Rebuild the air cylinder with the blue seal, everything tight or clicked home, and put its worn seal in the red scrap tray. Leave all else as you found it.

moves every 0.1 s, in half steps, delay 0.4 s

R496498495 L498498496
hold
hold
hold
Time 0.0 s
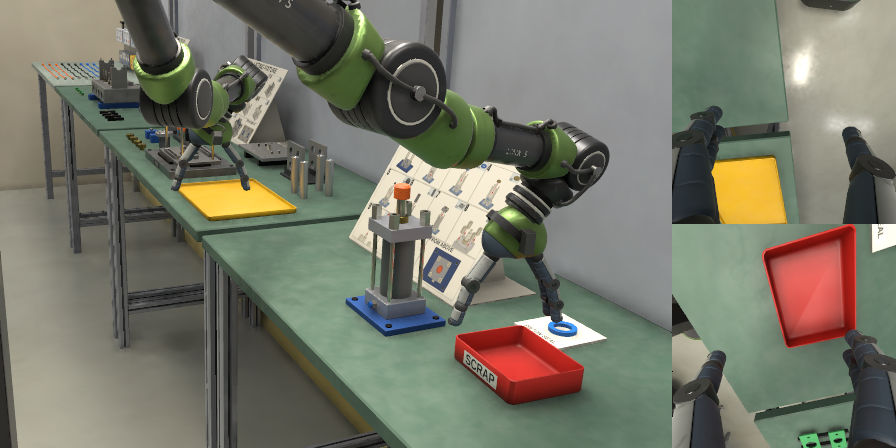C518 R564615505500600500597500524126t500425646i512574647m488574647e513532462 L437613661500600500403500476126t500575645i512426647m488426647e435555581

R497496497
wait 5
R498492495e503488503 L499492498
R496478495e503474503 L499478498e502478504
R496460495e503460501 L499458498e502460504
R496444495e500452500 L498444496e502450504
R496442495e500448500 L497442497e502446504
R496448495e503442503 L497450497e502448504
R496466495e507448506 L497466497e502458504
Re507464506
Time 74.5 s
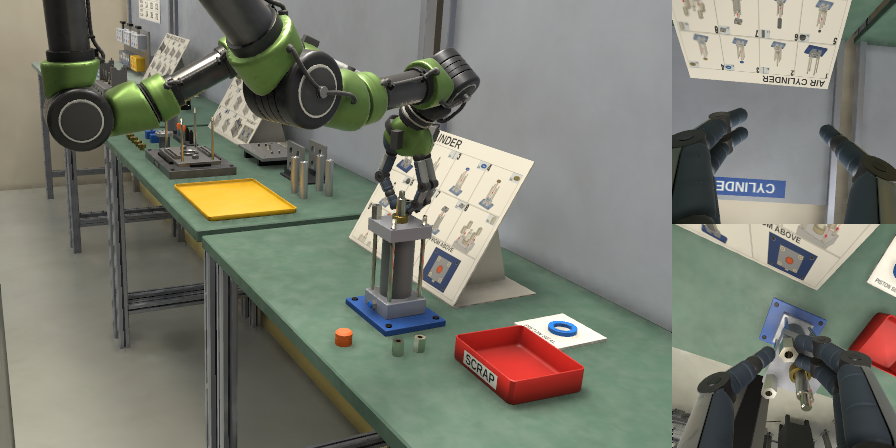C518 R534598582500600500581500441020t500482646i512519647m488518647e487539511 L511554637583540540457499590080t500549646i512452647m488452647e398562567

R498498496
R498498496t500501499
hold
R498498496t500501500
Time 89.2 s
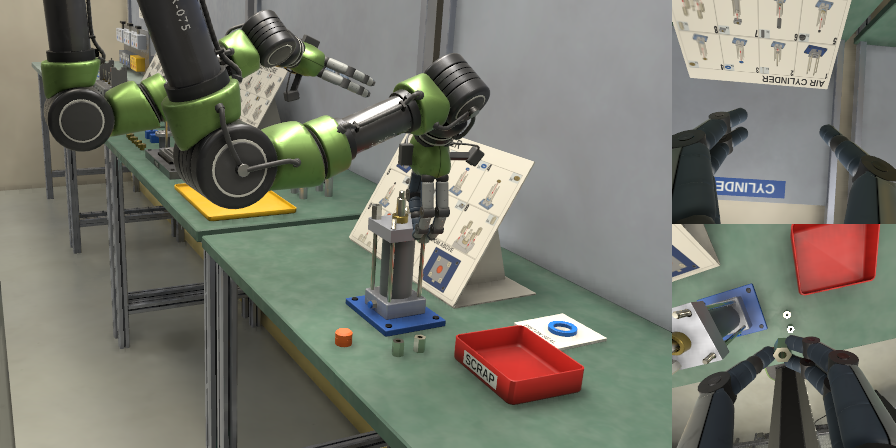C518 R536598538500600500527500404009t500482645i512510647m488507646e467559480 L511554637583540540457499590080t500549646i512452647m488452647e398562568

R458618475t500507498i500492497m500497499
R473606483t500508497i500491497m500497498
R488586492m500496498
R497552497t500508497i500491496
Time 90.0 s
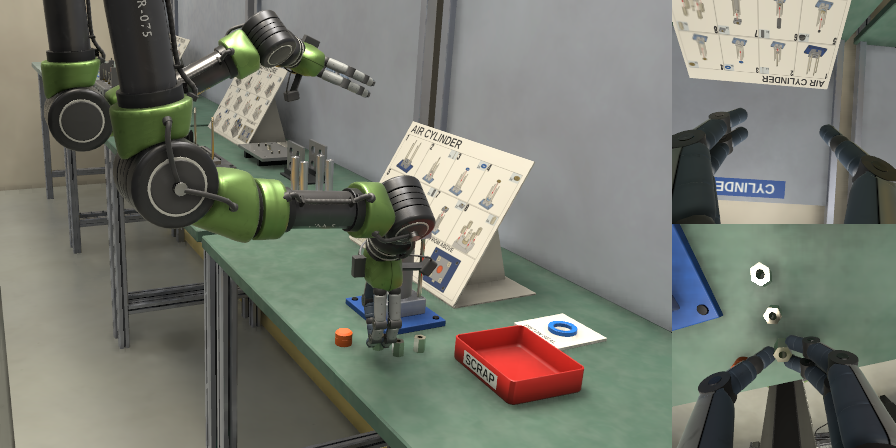C518 R521638529499600500527500404008t500483645i512510647m488507646e452562472 L511554637583540540457499590080t500549646i512452647m488452647e398562568

R497500499500502500500t500506498i500493497m500498499
Rt500502499i500498499m500499500
Rt500499500i500501500m500501500
Rt500498500i500502500m500502500
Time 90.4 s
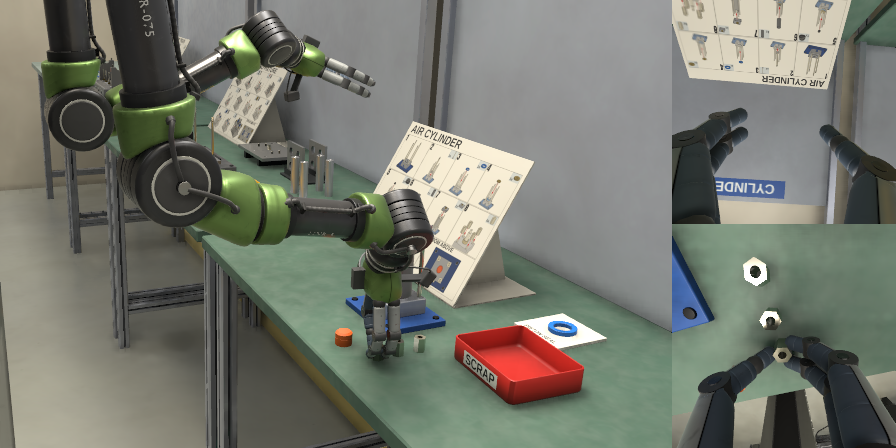C518 R521641529500600500527500404008t500483645i512510647m488506646e453562472 L511554638583540540457499590080t500549646i512452647m488452647e398562568

Rt500497500i500503500m500504500
Rt500496500i500504500m500505500
Rt500493500i500509499m500512500
Rt500497501i500508500m500511501
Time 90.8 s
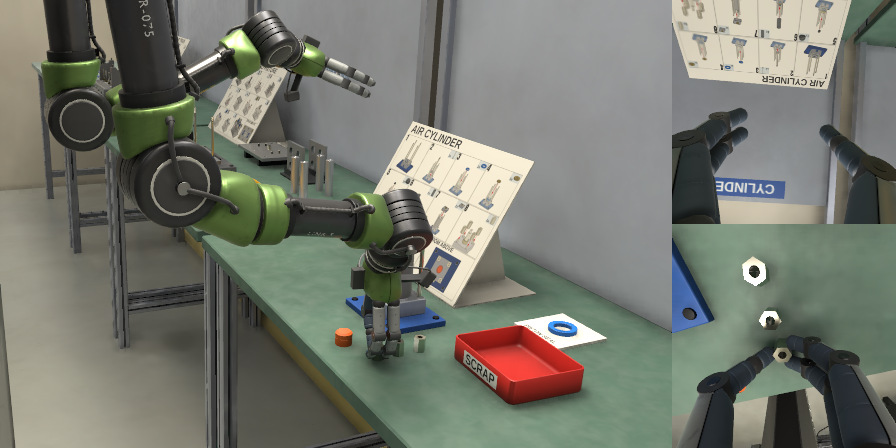C518 R521641529500600500526500404010t500482645i512511647m488507646e453562472 L511554638583540540457499590080t500549646i512452647m488452647e398562568

Rt500500501
Rt500502500i500502500
hold
hold
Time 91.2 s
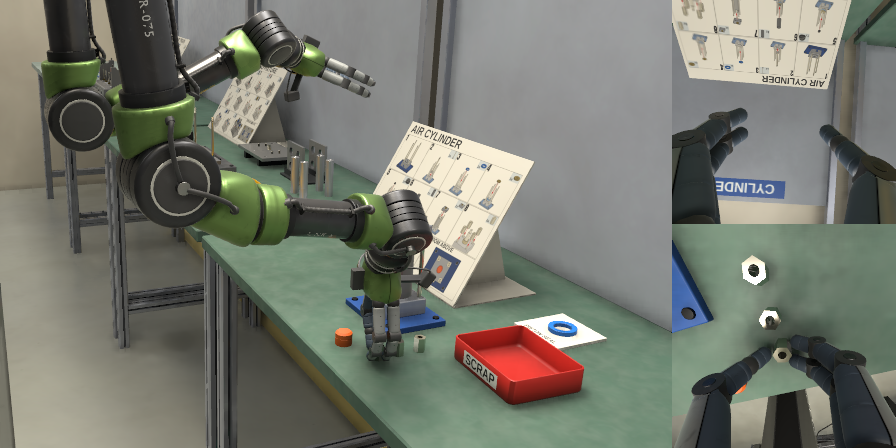C518 R521642529500600500526500404023t500476645i512517646m488515646e453562472 L511554638583540540457499590080t500549646i512452647m488452647e398562568

R499494498
R499472498
R499444498
R497412499
R497388499
R497374499
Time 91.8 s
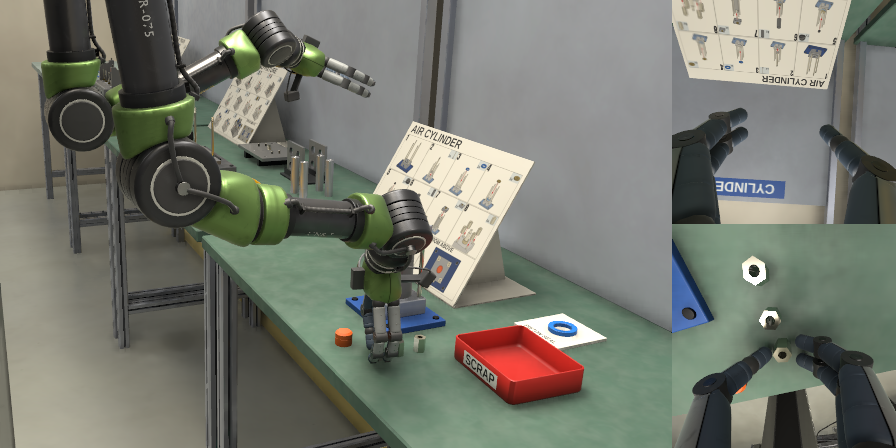C518 R521641529500600500526500404026t500478645i512521646m488520647e453562472 L511554638583540540457499590080t500549646i512452647m488452647e398562568

R497368499
R497368499
R499366503
R503368512500502500500
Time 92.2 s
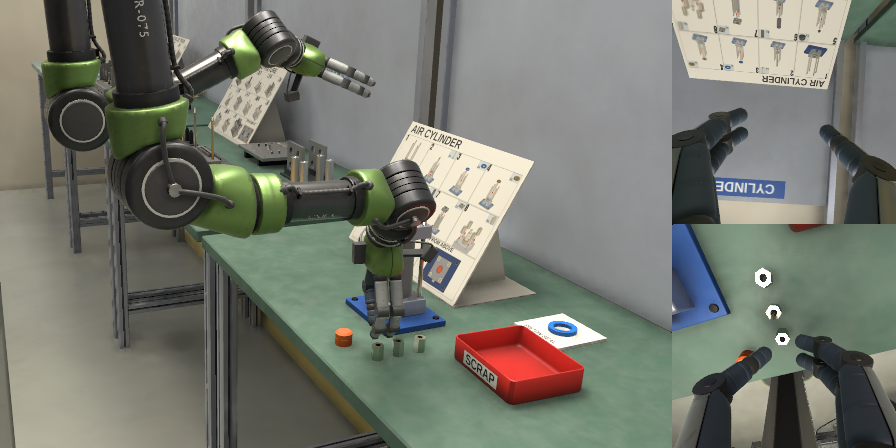C518 R521629529500600500526500404026t500478645i512521646m488520647e450562471 L511554638583540540457499590080t500549646i512452647m488452647e398562568

R509374526500504500500
R519392553500510500500
R529412581498514501500
R534436603499520503500
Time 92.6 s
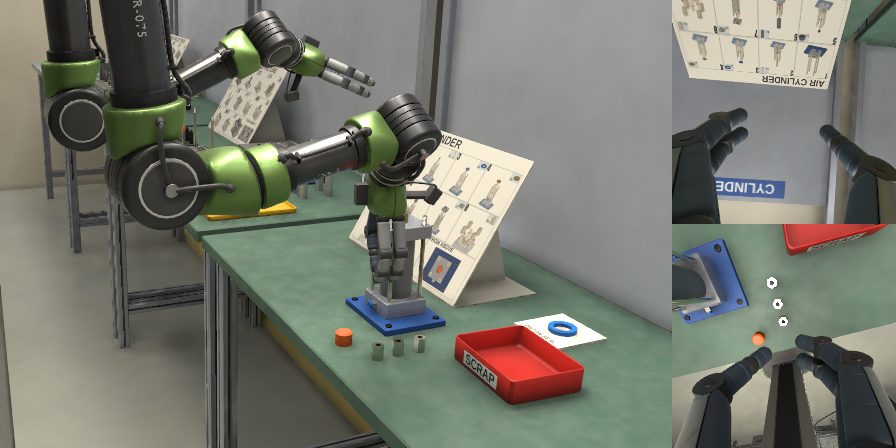C518 R521606529500600500526500404026t500478645i512521646m488520647e450562471 L511554638583540540457499590080t500549646i512452647m488452647e398562568

R532454617501524502500
R515472620502530499500
R494484621502536499500
R473496612502542499500
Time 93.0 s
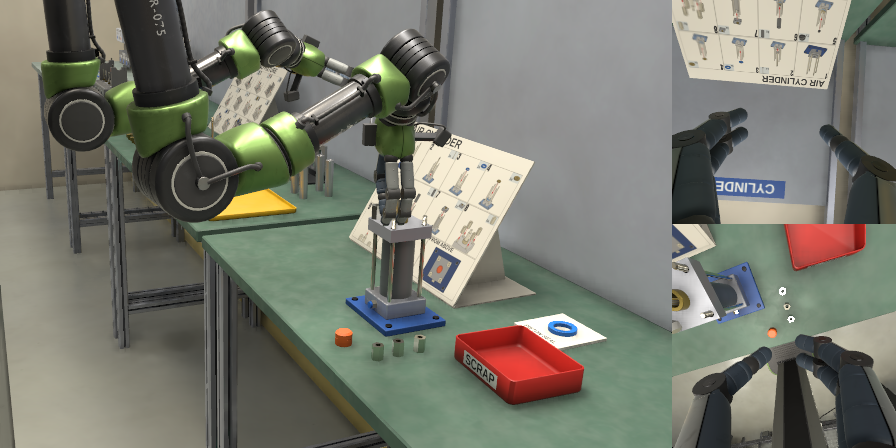C518 R524586537501600500522500402026t500478645i512521646m488520647e459560477 L511554637583540540457499590080t500549646i512452647m488452647e398562568

R460506603502544499500
R461524580501538497500
R469542559501528497500
R481558532502516499500
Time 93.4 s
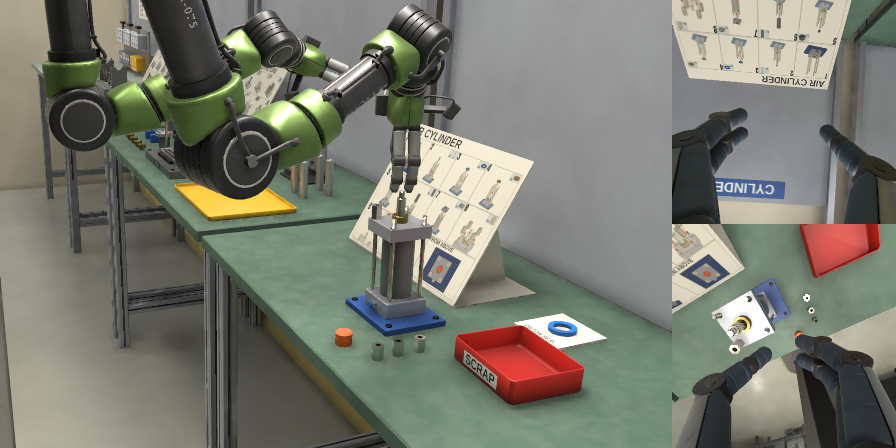C518 R528580558499600499505499400026t500478645i512521646m488520647e468557488 L511554638583540540457499590080t500549646i512452647m488452647e398562568

R490566513502508499500
R496568502
R497562499
R498542496
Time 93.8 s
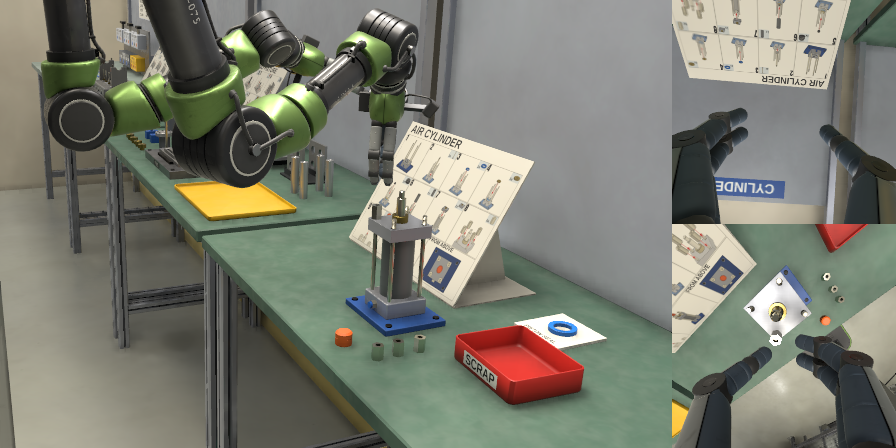C518 R522583573500600499482499402026t500478645i512521646m488520647e466555494 L510554638583540540457499590080t500549646i512452647m488452647e398562568

hold
hold
hold
hold
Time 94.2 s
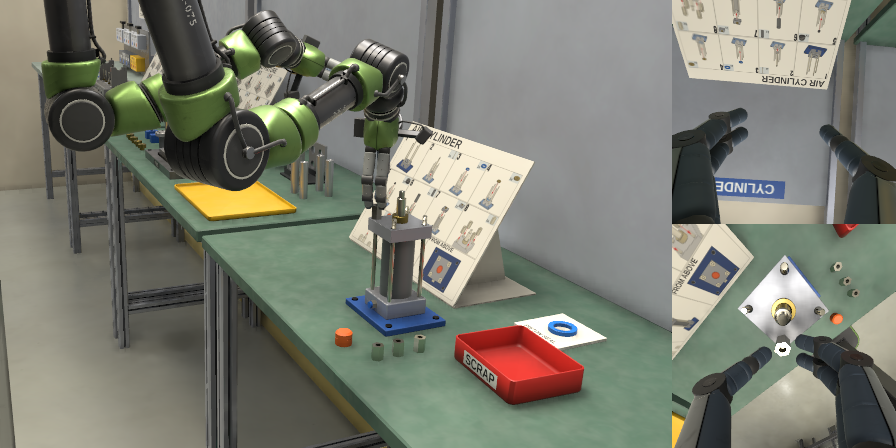C518 R521595576500600500478500402026t500478645i512521646m488520647e464556493 L511554638583540540457499590080t500549646i512452647m488452647e398562568

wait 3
R497498499
R498498501
hold
hold
